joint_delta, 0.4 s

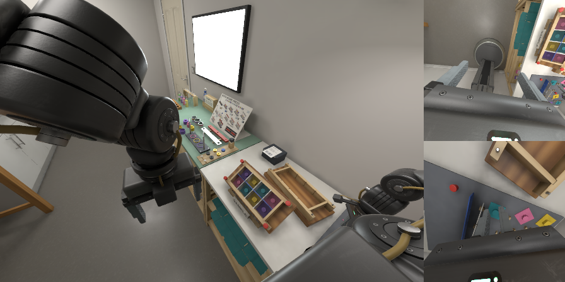R joints 60 112 -105 117 -46 -8 47, 132 -624 964, 0 0 -100, 67 -74 0, 20. L joints 137 -1 -95 120 -58 37 -140, 316 -19 1285, 0 0 -100, 0 -100 0, 110. Torso joints 876. Base. Camera 130 -36 1586, 73 -32 -60, -40 -91 0

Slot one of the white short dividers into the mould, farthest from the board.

R538573365522583476680500 L500500500500500499500500 B500500500
